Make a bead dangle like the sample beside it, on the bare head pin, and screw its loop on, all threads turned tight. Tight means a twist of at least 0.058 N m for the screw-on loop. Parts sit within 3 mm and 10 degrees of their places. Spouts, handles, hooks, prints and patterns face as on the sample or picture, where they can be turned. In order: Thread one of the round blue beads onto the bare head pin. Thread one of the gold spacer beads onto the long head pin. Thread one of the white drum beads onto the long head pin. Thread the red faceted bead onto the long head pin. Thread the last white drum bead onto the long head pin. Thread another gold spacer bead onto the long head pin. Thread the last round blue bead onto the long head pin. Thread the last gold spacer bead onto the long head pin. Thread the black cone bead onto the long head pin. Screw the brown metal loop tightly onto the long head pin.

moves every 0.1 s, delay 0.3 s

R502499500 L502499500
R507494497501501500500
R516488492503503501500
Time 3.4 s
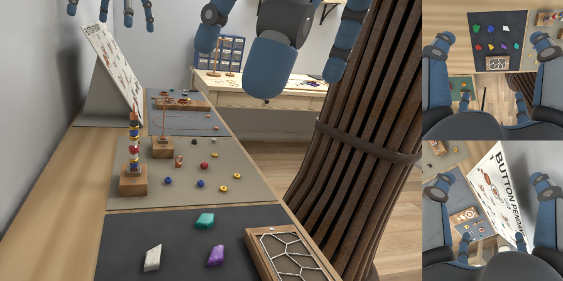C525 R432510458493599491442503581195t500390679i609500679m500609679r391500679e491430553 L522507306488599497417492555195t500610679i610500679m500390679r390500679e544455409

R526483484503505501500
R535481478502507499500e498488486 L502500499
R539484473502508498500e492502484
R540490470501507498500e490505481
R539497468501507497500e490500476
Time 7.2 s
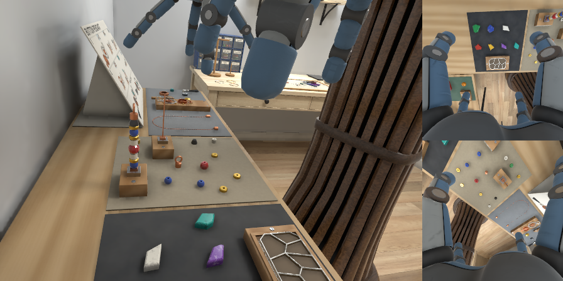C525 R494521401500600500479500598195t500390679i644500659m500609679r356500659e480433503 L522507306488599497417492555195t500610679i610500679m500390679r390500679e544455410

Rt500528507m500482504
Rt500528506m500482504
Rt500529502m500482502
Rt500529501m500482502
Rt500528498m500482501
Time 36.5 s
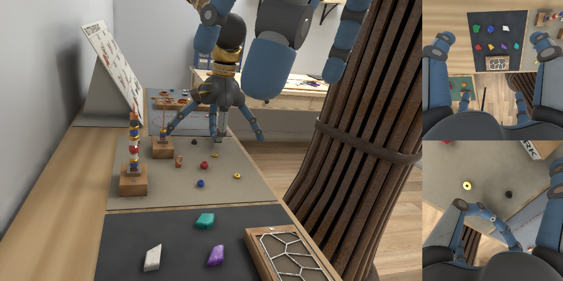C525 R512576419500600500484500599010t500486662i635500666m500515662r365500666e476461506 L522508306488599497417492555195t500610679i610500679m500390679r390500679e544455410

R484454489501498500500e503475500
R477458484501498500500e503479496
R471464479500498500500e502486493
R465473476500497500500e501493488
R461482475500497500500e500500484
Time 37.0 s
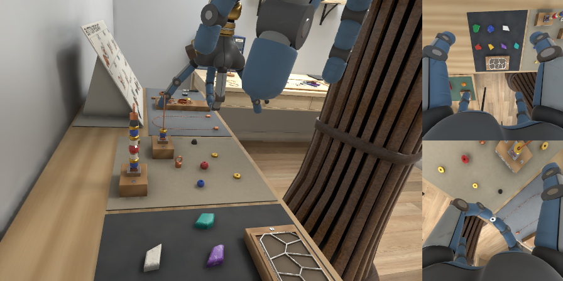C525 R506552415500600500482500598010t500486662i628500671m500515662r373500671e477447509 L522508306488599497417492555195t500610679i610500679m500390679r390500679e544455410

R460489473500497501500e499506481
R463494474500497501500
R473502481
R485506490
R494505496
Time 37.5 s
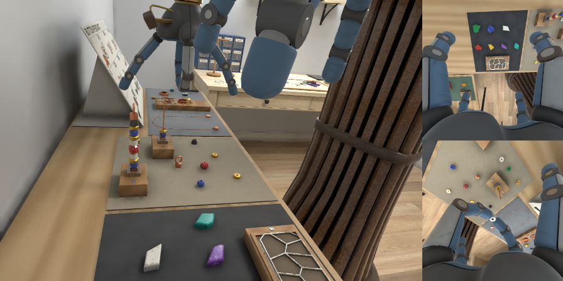C525 R485540401500600500477500597010t500486662i627500671m500515662r373500671e478443503 L522507306488599497417492555195t500610679i610500679m500390679r390500679e544455410

hold
hold
hold
R501501501
R501502501
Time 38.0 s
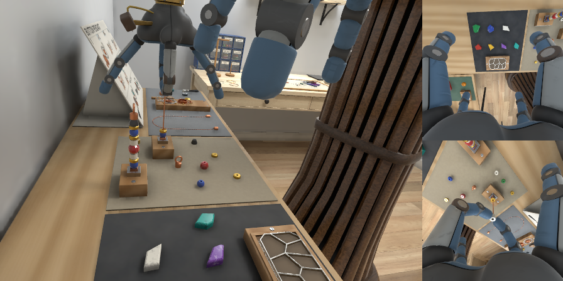C525 R479542397500600500476500597010t500486662i627500671m500515662r373500671e477445498 L522507306488599497417492555195t500610679i610500679m500390679r390500679e544454410

R501503501
R502503500
R502504500
R502506499
R501510499
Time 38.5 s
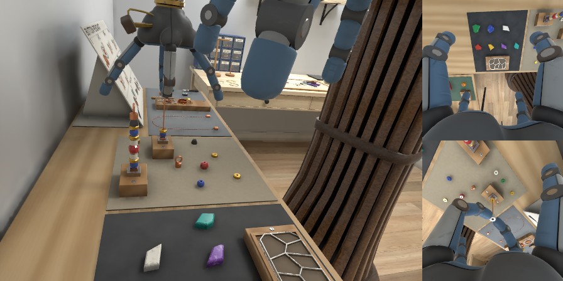C525 R479544397500600500476500597010t500486662i627500671m500515662r373500671e477446498 L522507306488599497417492555195t500610679i610500679m500390679r390500679e544454410

R501515500
R501522500
R502527500
R502529500
R501527500
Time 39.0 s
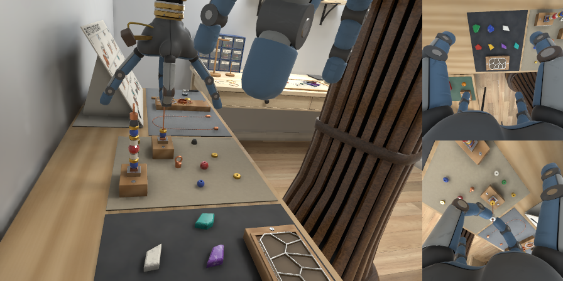C525 R479550397500600500476500597010t500486662i627500671m500515662r373500671e477449498 L522507306488599497417492555195t500610679i610500679m500390679r390500679e544454410

R501520500
R502513500
R502506500
hold
hold
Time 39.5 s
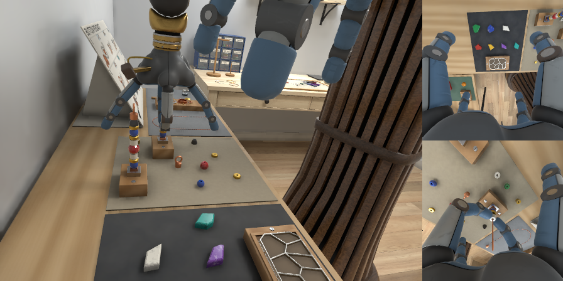C525 R479564397500600500476500597010t500486662i627500671m500515662r373500671e477457496 L522508306488599497417492555195t500610679i610500679m500390679r390500679e544454410

R501499500500499500500
Ri499500500m500497499
Rt500501500m500499500
Rt500499500i501500500m500501500
Rt500498500i501500500
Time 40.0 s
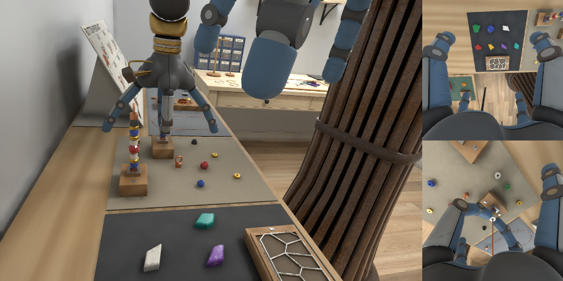C525 R479565397500600500475500597010t500486662i627500671m500515662r373500671e477458496 L522507306488599497417492555195t500610679i610500679m500390679r390500679e544454410

R502499500t500498499m500502499
Rt500497500m500503500
Rt500494500i503500498m500506500r497500498
Rt500494500i511500493r489500493
Rt500496500i513500490r486500490
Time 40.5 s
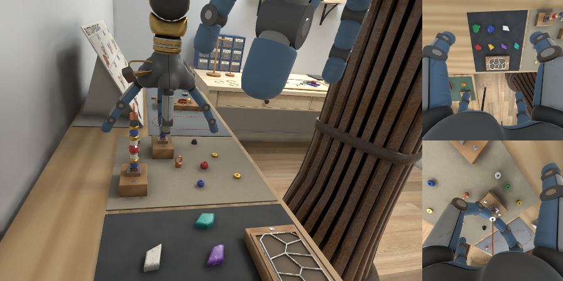C525 R479565397500600500475500597014t500484662i628500672m500517662r373500671e477458496 L522507306488599497417492555195t500610679i610500679m500390679r390500679e544454410

Ri512500491r487500491
R501497499i509500493r491500493
R501487499i506500495r494500496
R502475500i503500497
R502463500500498500500
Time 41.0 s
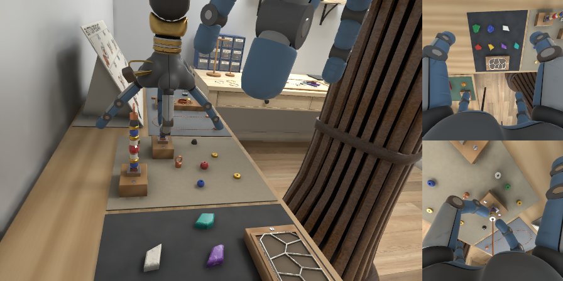C525 R479565397500600500475500597025t500477662i641500662m500522662r358500661e477458496 L522507306488599497417492555195t500610679i610500679m500390679r390500679e544454410

R502455500500495500500i504500496
R502451499500492500500
R504450498500490500500
R507450496501489500500
R513455493501488500500
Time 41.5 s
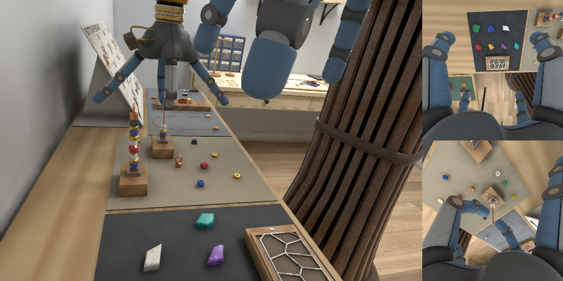C525 R479548397500600500470500595026t500477662i642500661m500523662r354500658e477450498 L522507306488599497417492555195t500610679i610500679m500390679r390500679e544454410

R526472485500488500500
R538490478500489500500
R544500475501489500500
R543506475501489500500
R536517480500488500500
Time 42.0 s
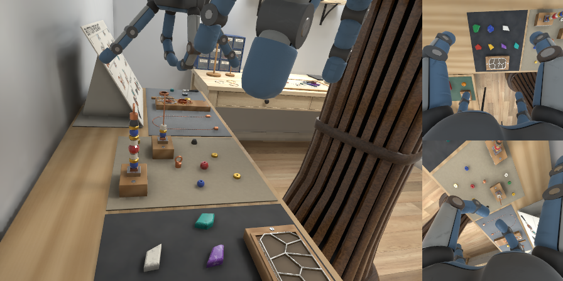C525 R487527393499600499450500587026t500477662i643500660m500523662r354500658e479437497 L522507306488599497417492555195t500610679i610500679m500390679r390500679e544454410

R526529486500488500500
R514540494500489499500
R505546499499489499500
R501549501499489500500
R501549501499489500500
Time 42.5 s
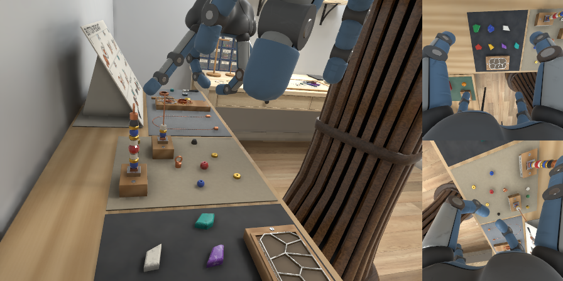C525 R505536382499600501432499574026t500477662i643500660m500523662r354500658e481441482 L522507306488599497417492555195t500610679i610500679m500390679r390500679e544455410

R501548500500488500500
R501547500500489500500
R501540500499492501500
R501531501499494501500
R501517501
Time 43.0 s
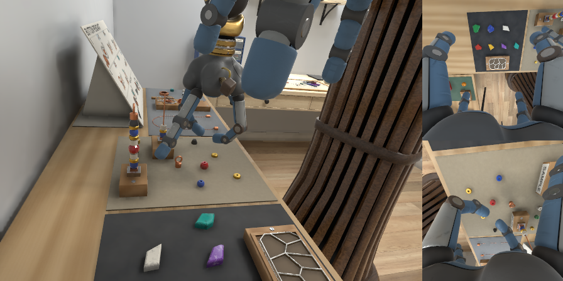C525 R506563383500600501418500557026t500477662i643500660m500523662r354500658e480457478 L522507306488599497417492555195t500610679i610500679m500390679r390500679e544454410

hold
hold
hold
R501506500500500500500
R501513500
R501514500
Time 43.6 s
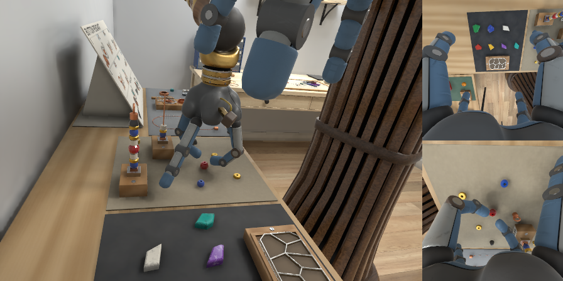C525 R506575383500600500414500551026t500477662i643500660m500523662r354500658e481465476 L522507306488599497417492555195t500610679i610500679m500390679r390500679e544454410

R501509500
hold
R502500500
hold
hold
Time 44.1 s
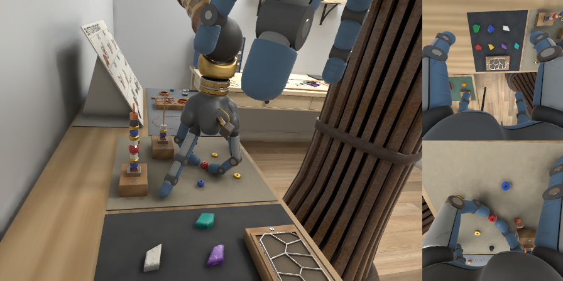C525 R505580383500600500414500551026t500477662i643500660m500523662r354500658e481468475 L522508306488599497417492555195t500610679i610500679m500390679r390500679e544454410

Rt500505500i503500497m500496500
hold
Rm500495500
Rt500504500m500495500
Rt500501499i503500497m500498498
Rt500503498i499500500m500496497r505500504
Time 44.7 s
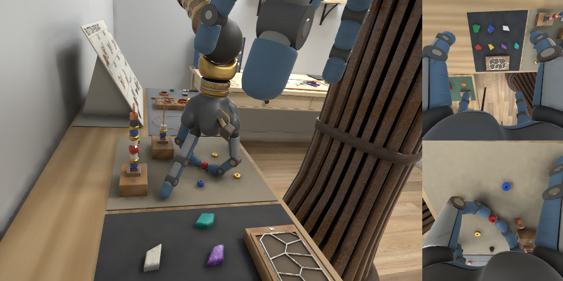C525 R506580383500600500414500551020t500481663i642500661m500520663r354500658e481468475 L522508306488599497417492555195t500610679i610500679m500390679r390500679e544454410

R501499501i496500503m500496496r507500506
R501497500t500504498i495500504m500495497r508500506
R501489500i496500503r508500506
R501477501i497500502r508500506
R500465501r508500505
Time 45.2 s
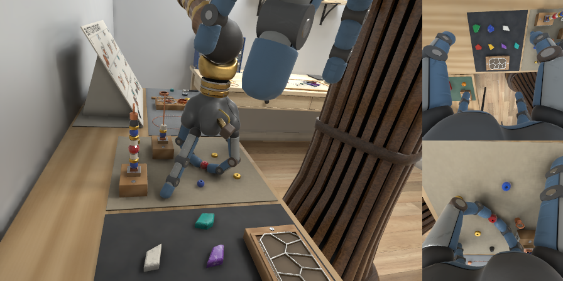C525 R506580383500600500414500551016t500482663i638500664m500518662r358500661e481468475 L522508306488599497417492555195t500610679i610500679m500390679r390500679e544454410

R500457501i501500499r508500505
R499452501r508500505
R497450502r508500505
R495449503
R492450505
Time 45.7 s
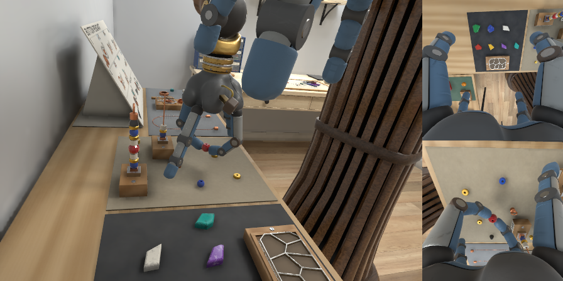C525 R505566383500600500414500551016t500483663i629500671m500518662r371500670e480460478 L522508306488599497417492555195t500610679i610500679m500390679r390500679e544454410

R487452508
R480456512
R472468517
R464485521
R461502522
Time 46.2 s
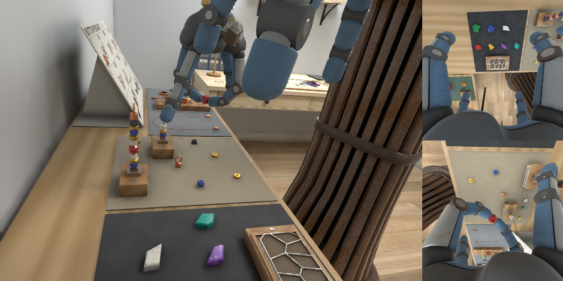C525 R501539385499600500414500551016t500483663i628500672m500518662r378500675e480444485 L522508306488599497417492555195t500610679i610500679m500390679r390500679e544454410

R465518520
R476525514
R489525507
R498518502
R502507500
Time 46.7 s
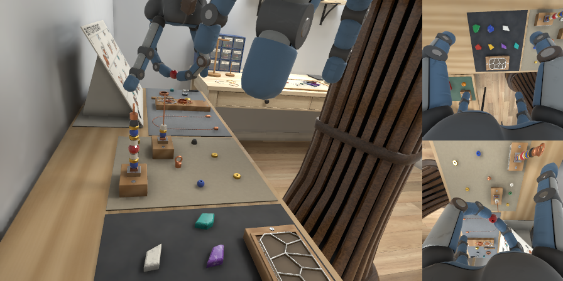C525 R482534395500600500414500551016t500483663i628500672m500518662r378500675e478442498 L522507306488599497417492555195t500610679i610500679m500390679r390500679e544454410

hold
R502499500
hold
R501500500
R502501500
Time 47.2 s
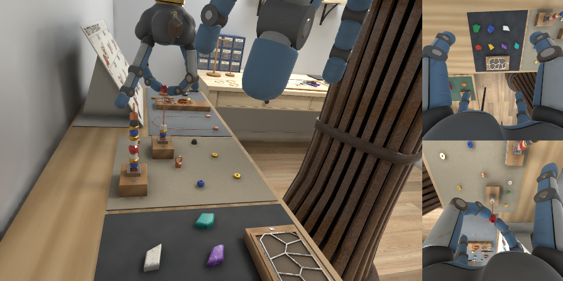C525 R479542397500600500414500551016t500483663i628500672m500518662r378500675e477446499 L522507306488599497417492555195t500610679i610500679m500390679r390500679e544454410

R502502500
R502503500
R502504500
R502505500
R502509499
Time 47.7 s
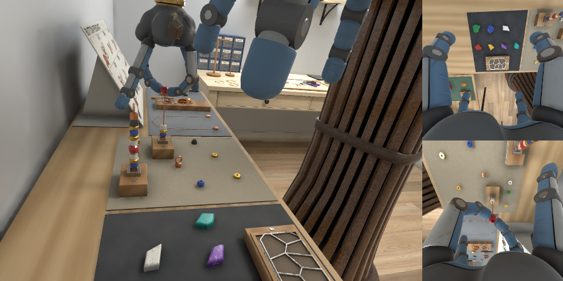C525 R479543397500600500414500551016t500483663i628500672m500518662r378500675e477447499 L522507306488599497417492555195t500610679i610500679m500390679r390500679e544454410

R501515499
R501522500
R501530500
R502530500
R501523500
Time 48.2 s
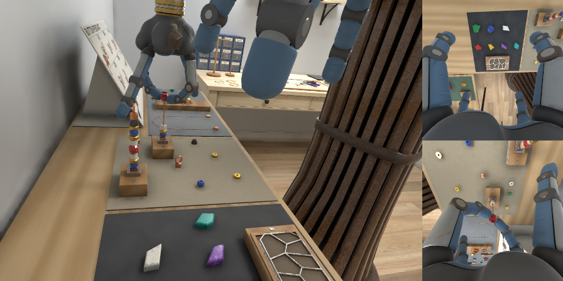C525 R479548397500600500414500551016t500483663i628500672m500518662r378500675e477450498 L522507306488599497417492555195t500610679i610500679m500390679r390500679e544454410

R501513500
hold
R502500500
Rm499496498
hold
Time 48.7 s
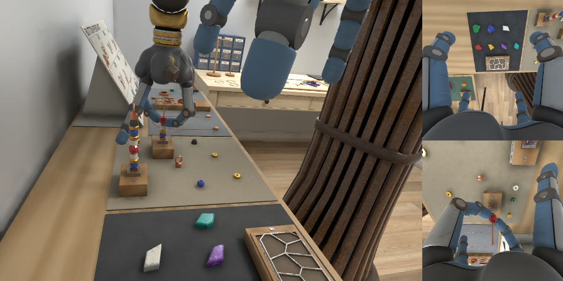C525 R479562397500600500414500551016t500483663i628500672m500518662r378500675e477457496 L522508306488599497417492555195t500610679i610500679m500390679r390500679e544454410

Rt500502499i502500499m500498499
Rt500499500i501500500m501500500
Rm501501500
Rt500498500m500501500
Rt500498500m500502500
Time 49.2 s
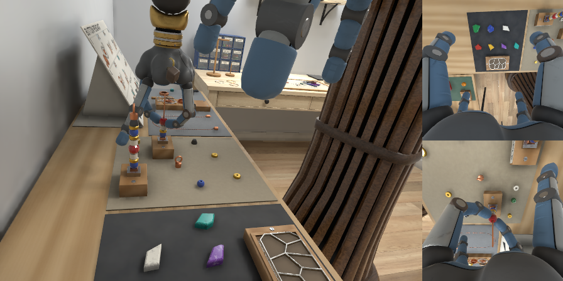C525 R479562397500600500414500551016t500483663i628500672m500519663r378500675e477457496 L522507306488599497417492555195t500610679i610500679m500390679r390500679e544454410

Rt500497500m500503500
Rt500497500i502500499r498500499
Rt500497500i509500494r488500492
Ri507500495r484500490
Ri512500491r484500489
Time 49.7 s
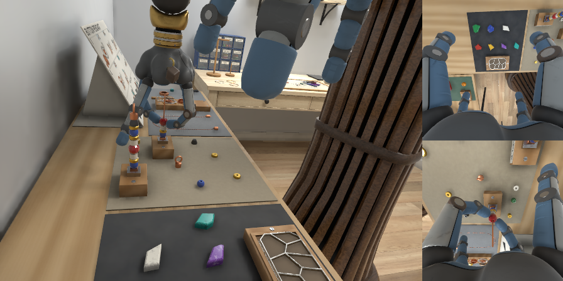C525 R479562397500600500414500551022t500480663i627500672m500522663r378500675e477457496 L522507306488599497417492555195t500610679i610500679m500390679r390500679e544454410

R501494499500499500500i512500490r487500490
R499484498i508500493r491500493
R494482492500495500500i505500495r494500495
R487489483500488500500i505500496
R482500476500484500500i503500497r499500499
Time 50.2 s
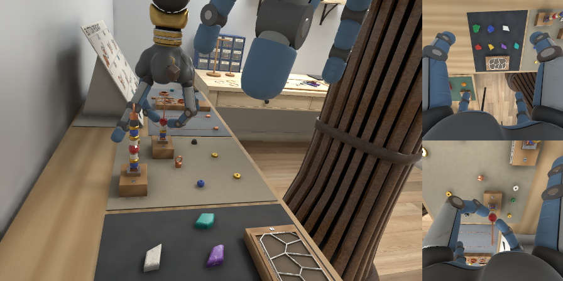C525 R479560397500600500414500550026t500477663i641500662m500523663r359500662e477457496 L522507306488599497417492555195t500610679i610500679m500390679r390500679e544454410

R480509474500484500500i503500497
R482520477500486501500i505500496
R486531482500488501500i509500492
R491535489500492501500i508500492
R497532495499496501500i504500496
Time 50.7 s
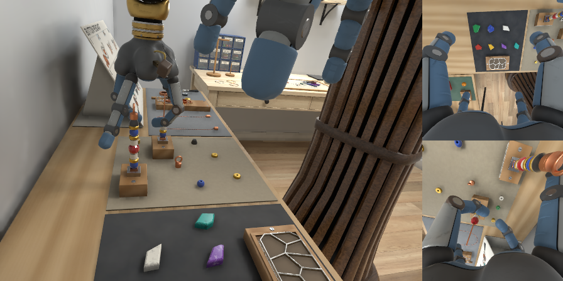C525 R470559386501600500404501529026t500477663i639500664m501523663r354500658e478458488 L522508306488599497417492555195t500610679i610500679m500390679r390500679e544455410

R500522499i502500498
R501509500i502500498
Ri503500497
Ri504500496
hold
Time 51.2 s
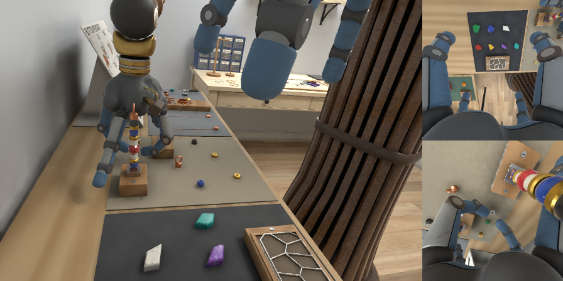C525 R466575382500600500402500519026t500477663i643500660m501523663r354500658e480469480 L522507306488599497417492555195t500610679i610500679m500390679r390500679e544454410

R502503500t500501499i504500497m499498499
R502510500t500503498i501500499m499495497r504500504
R502513500t500501499i503500497m500499499r500500499
R501510500t500502499i499500500m500497498r503500503
R501506501t500502499i493500505m500497498r506500505
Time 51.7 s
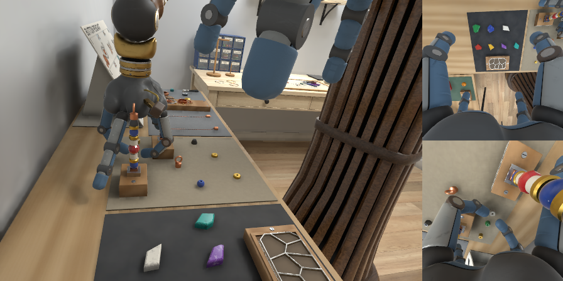C525 R466576382500600500402500519025t500478662i644500660m500522663r354500658e480470480 L522507306488599497417492555195t500610679i610500679m500390679r390500679e544454410

Ri492500506r508500506
R502500500i492500506m500498499r508500506 L502499500
Rt500498501i507500495m500502502r494500495
Rt500500501i505500497m500500501r497500497
Ri498500501r503500502
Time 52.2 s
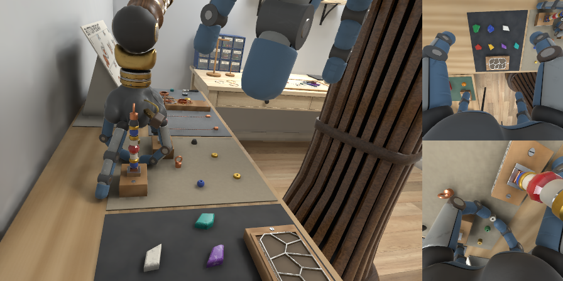C525 R466580382500600500402500519017t500481661i638500664m500517660r361500664e480472479 L522507306488599497417492555195t500610679i610500679m500390679r390500679e544454410

Rt500501500i495500504r507500505
Rt500500501i505500496m500500502r494500495
Rt500503501m500498502
Rm500497502
Rt500504501m500496501
